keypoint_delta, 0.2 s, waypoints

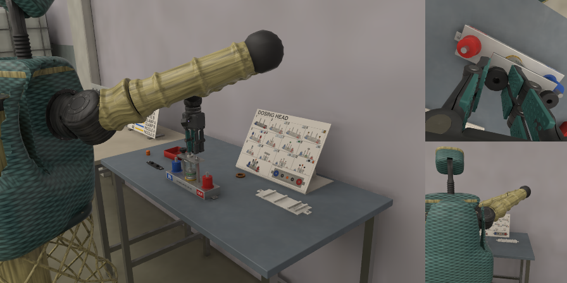R -89 479 1448, 0 100 -1, -73 0 68, 28. Base. Camera 668, -1 30 95, 100 4 0

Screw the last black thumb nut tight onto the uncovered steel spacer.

R501502500495501504503501496 B500500500
